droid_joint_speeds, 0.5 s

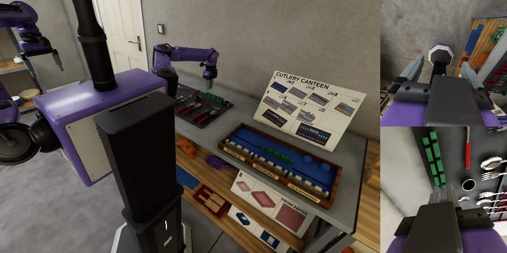R joints 99 32 -84 79 110 -97 98, 205 -747 952, -1 0 -100, -1 100 0, 20. L joints 146 2 41 71 8 -101 69, 523 39 1182, 0 0 -100, 0 -100 0, 94. Torso joints 757. Base. Camera -465 210 1486, 52 -60 -60, -74 -67 3

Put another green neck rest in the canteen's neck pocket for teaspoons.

[-0.11, 0.06, 0.13, -0.23, -0.01, 0.08, 0.14, 0.79, 0.00, 0.00, 0.00, 0.00, 0.00, 0.00, 0.00, 0.00, -0.001, 0.000, 0.000, 0.000]
